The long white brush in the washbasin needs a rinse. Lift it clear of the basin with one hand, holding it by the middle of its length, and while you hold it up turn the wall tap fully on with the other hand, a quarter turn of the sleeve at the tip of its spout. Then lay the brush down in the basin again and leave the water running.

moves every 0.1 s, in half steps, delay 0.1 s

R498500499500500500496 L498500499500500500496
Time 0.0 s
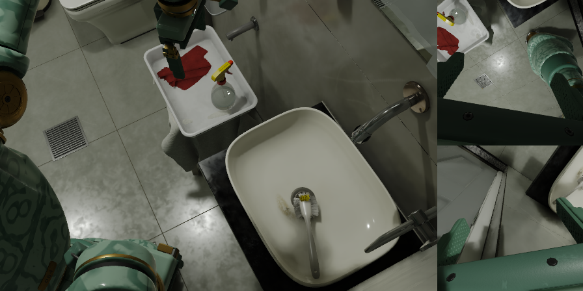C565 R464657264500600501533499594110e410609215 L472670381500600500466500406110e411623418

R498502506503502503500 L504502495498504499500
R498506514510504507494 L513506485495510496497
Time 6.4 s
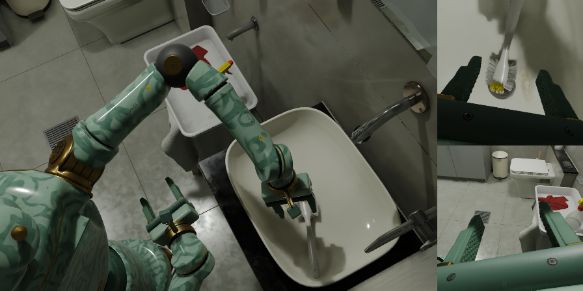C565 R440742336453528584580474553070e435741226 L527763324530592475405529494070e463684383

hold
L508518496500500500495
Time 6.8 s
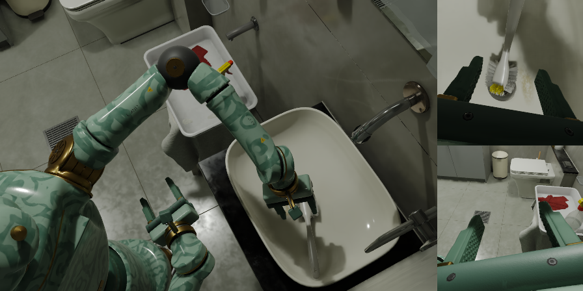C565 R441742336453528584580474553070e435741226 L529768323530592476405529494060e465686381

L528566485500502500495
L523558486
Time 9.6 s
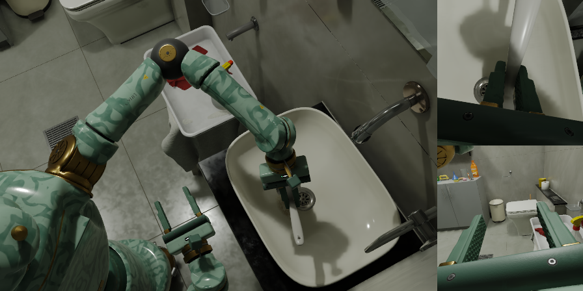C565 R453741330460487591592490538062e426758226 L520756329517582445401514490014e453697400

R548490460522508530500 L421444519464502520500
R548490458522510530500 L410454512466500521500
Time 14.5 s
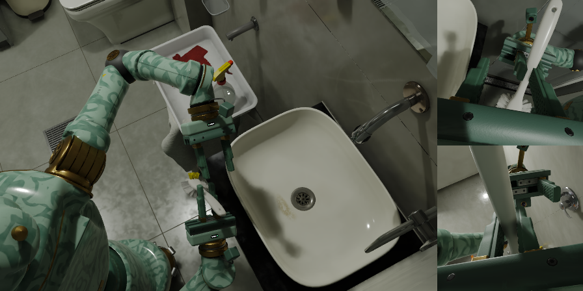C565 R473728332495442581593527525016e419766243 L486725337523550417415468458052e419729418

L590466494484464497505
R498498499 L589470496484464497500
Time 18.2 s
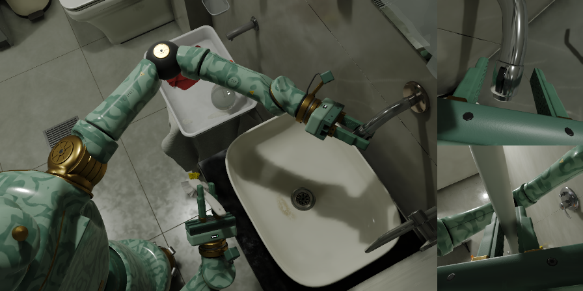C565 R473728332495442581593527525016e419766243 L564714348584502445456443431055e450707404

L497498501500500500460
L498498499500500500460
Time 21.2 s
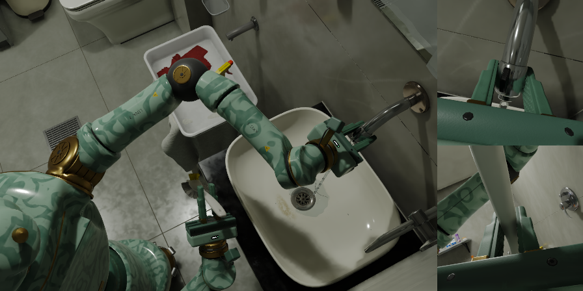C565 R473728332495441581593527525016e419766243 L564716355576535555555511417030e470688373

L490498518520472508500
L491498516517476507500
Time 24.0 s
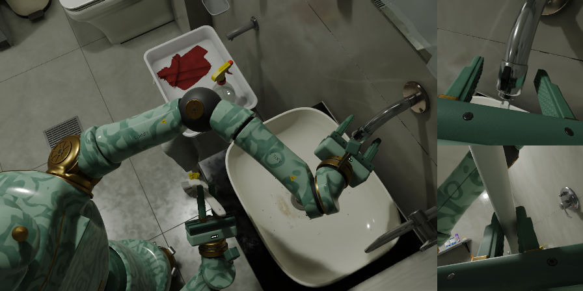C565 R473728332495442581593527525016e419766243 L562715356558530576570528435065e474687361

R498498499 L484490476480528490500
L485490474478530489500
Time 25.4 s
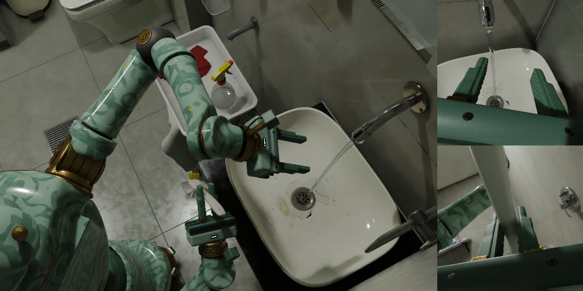C565 R473728332495442581593527525016e419766243 L523704337582557498494505400054e447690403

L433500492493534515500
L433504494493534515500
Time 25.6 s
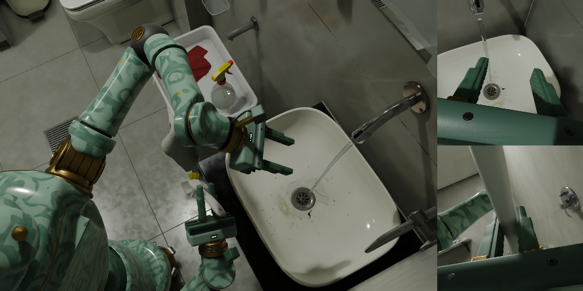C565 R473728332495442581593527525016e419766243 L518704336579560488484503401054e445692405

L434506496494536513500
L434508498492536512500
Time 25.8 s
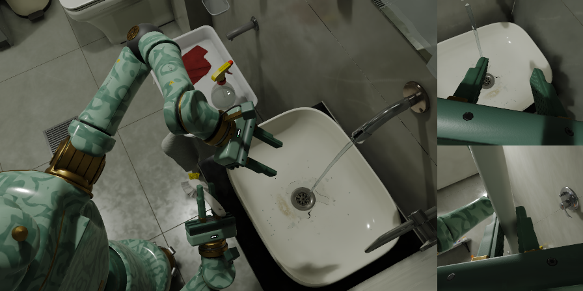C565 R473728332495442581593527525016e419766243 L509704335572564474468498405054e440699410

L435514501491536514496
L437516501492536512500
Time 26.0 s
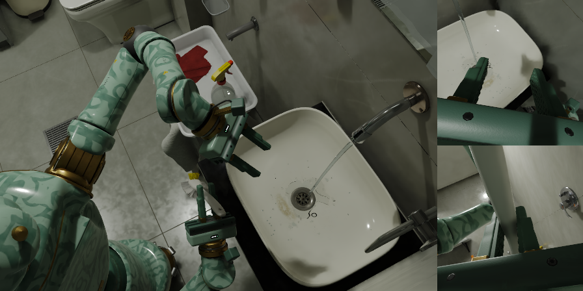C565 R473728332495442581593527525016e419766243 L501705335566566463456494411054e436704413

L439520502492536512500
L440524504490536512500
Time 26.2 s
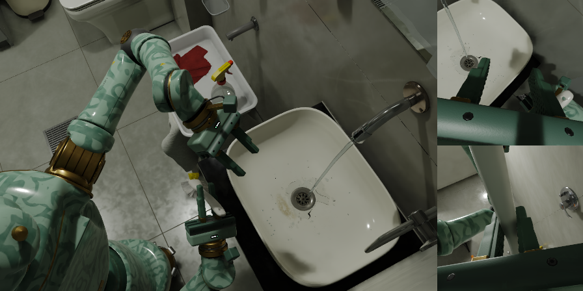C565 R473728332495442581593527525016e419766243 L495707335557567453445489417050e433710415

L441528507491538510500
L443532509491538508500e460554513
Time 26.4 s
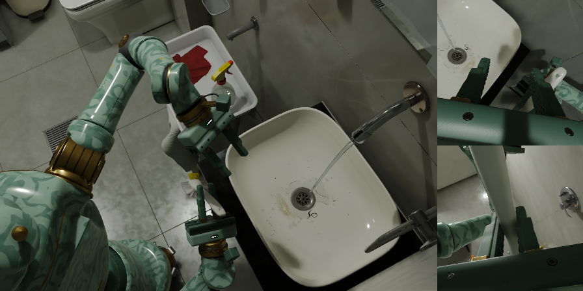C565 R473728332495442581593527525016e419766243 L488710336548567443434484426050e429717416

L446538511491536508497e460552508
L448544511491536508500
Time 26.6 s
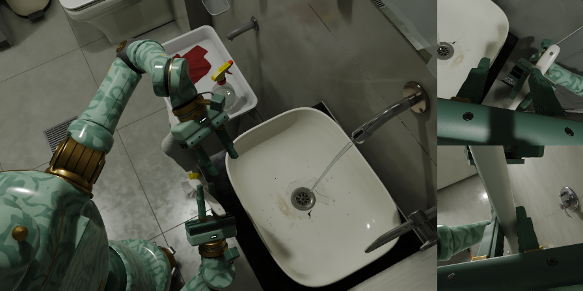C565 R473728332495442581593527525016e419766243 L482714337538566435425480437050e425723418

L453550511492538506497
L457560510492538504500
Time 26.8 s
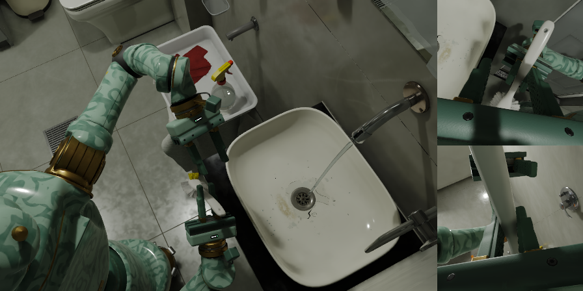C565 R473728332495442581593527525016e419766243 L477719338527564428418476448046e421729418

L465566498492536504500
L479570475493530502500
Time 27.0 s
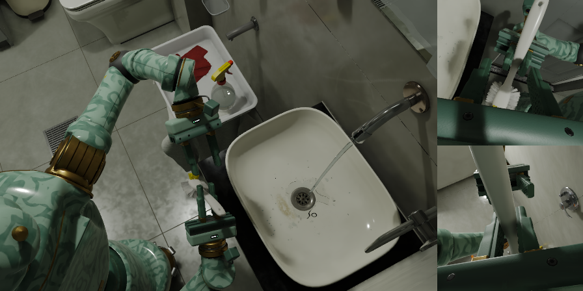C565 R473728332495442581593527525016e419766243 L472726339516562423412474461046e417735417

L490564459496520501497
L497550455
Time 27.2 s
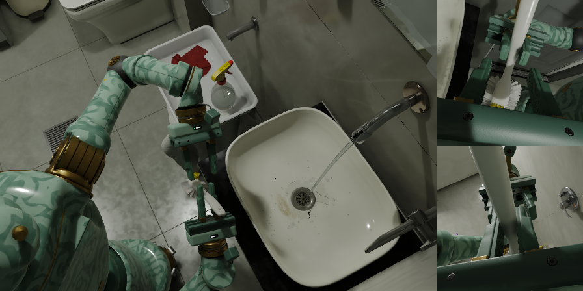C565 R473728332495442581593527525016e419766243 L471733335507560420408473471043e417737417

L500534460
L501520469
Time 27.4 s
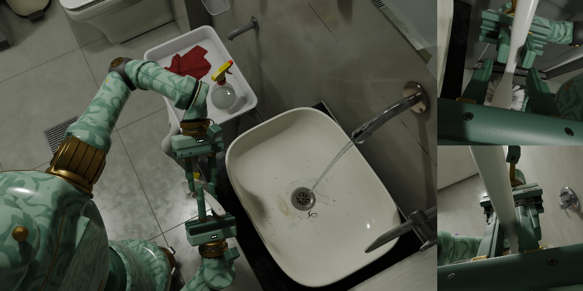C565 R473728332495442581593527525016e419766243 L470739330505559420408472473043e418737416

L500512481
L500506492
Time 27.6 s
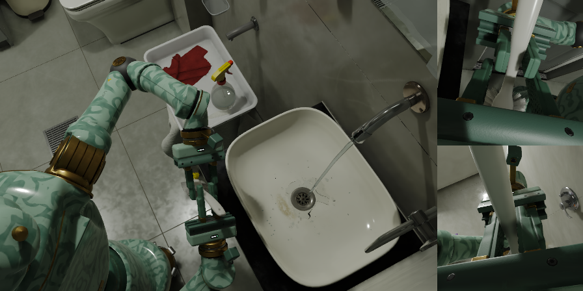C565 R473728332495442581593527525016e419766243 L471741327506560420408473473043e419736416

hold
hold
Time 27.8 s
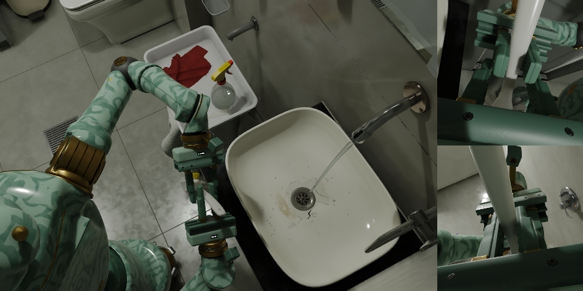C565 R473728332495442581593527525016e419766243 L471741326506560420408473473043e419736416

L500498500500500500460
L500498500500500500460
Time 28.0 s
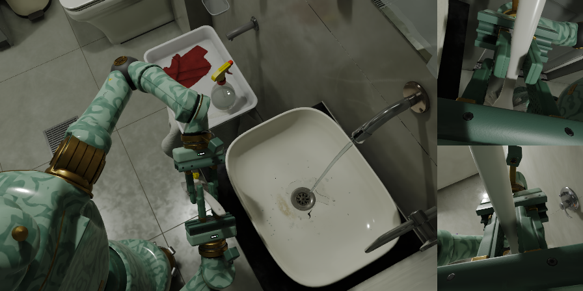C565 R473728332495442581593527525016e419766243 L471741327506560420408473473043e419736416

L498498499500500500460
L499500502501500498486
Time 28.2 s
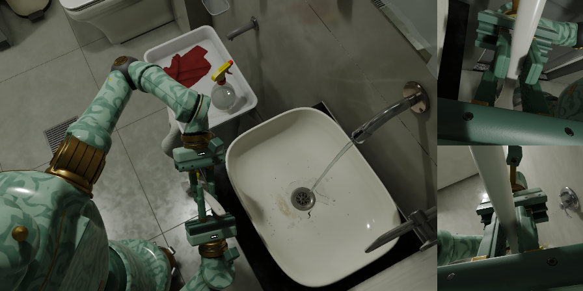C565 R473728332495442581593527525016e419766243 L471741326506560420408472473014e419736416

hold
hold
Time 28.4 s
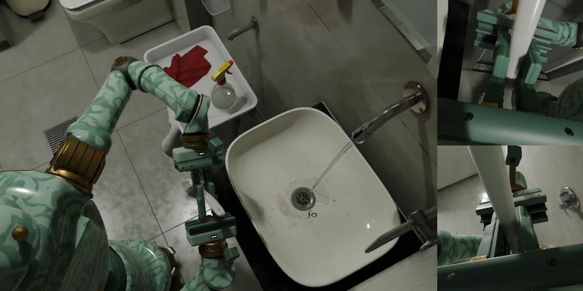C565 R473728332495442581593527525016e419766243 L471741327506560420408473473014e419736416

L500498500
hold
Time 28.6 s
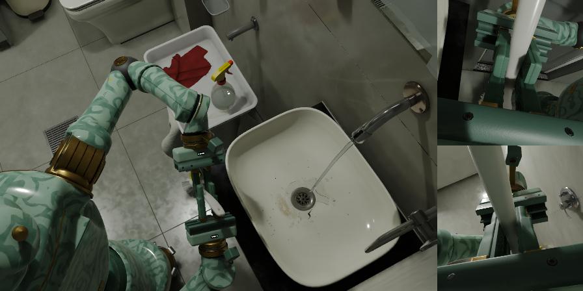C565 R473728332495442581593527525016e419766243 L471741327506560420408473473014e419736416

L500498500500500500500
hold
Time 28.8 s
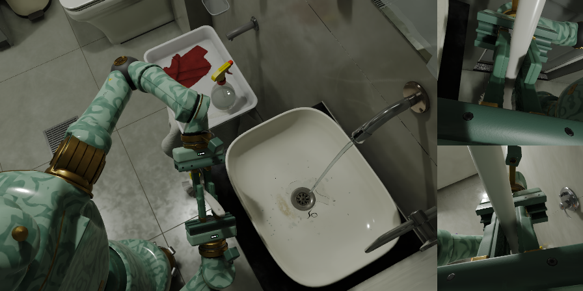C565 R473728332495442581593527525016e419766243 L471741327506560420408473473014e419736416

hold
R498498499500500500529
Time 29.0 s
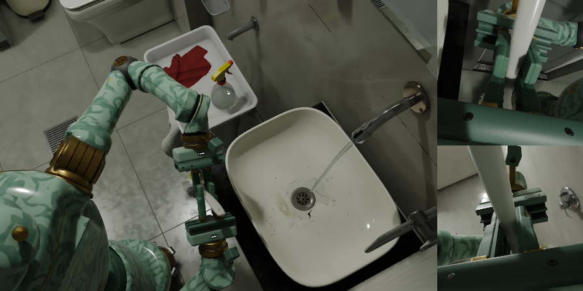C565 R473728332495442581593527525016e419766243 L471741327506560420408473473014e419736416

hold
hold
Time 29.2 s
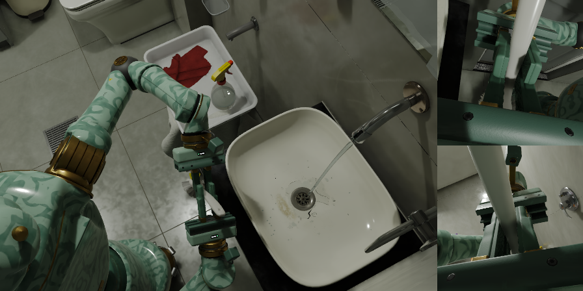C565 R473728332495442581593527525030e419766243 L471741327506560420408473473014e419736416

L498500499
R500506492500500500503
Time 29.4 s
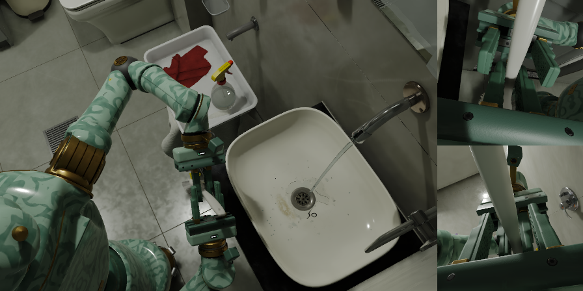C565 R473728332495442581593527525045e419766243 L471741327506560420408473473014e419736416

R501518477
R502530459500500500504 L500492508
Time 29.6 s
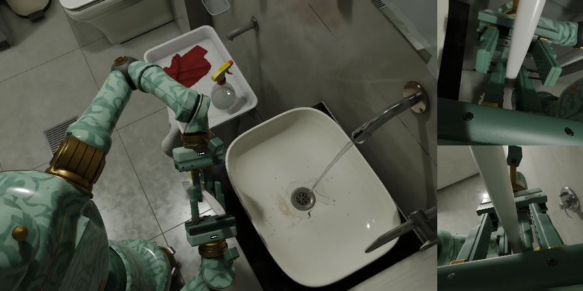C565 R473729331495442581593527525048e418767241 L471741327506560420408473473014e419736416

R502542440 L502478528503502499500
R502542438502500501503 L520480531510508495500
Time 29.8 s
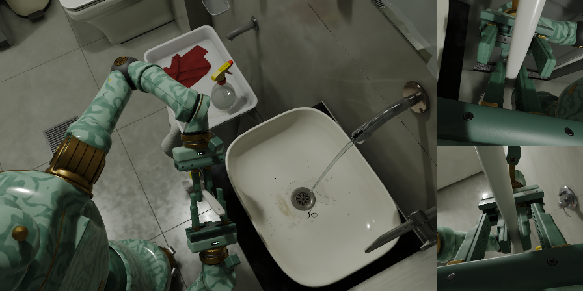C565 R474733326495442581593527525052e417769237 L471740328506560420408473473014e419736416

R501534450 L554500515518514489500
R502524467 L583522496526518485500
